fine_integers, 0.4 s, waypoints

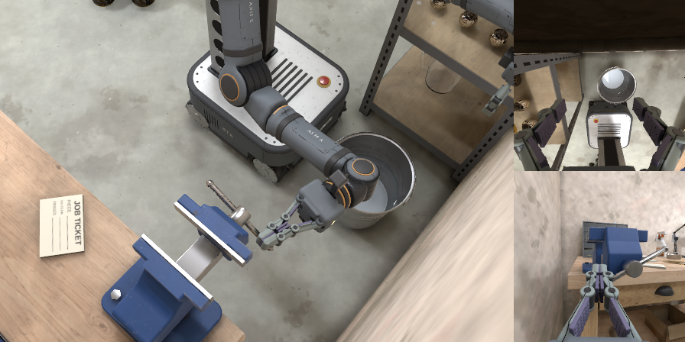R 478 -592 918, -19 -94 27, -98 19 -1, 0. L 623 76 714, 0 0 -100, 0 -100 0, 106. Camera 631 -816 1795, -26 32 -91, 75 66 2
47833,-59238,91786,8796,-10766,11704,0,62334,7599,71433,-31404,0,15,10600

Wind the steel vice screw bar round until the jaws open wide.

38230,-59118,87983,8935,-10832,11670,0,62357,7529,71396,-31404,4,16,10600
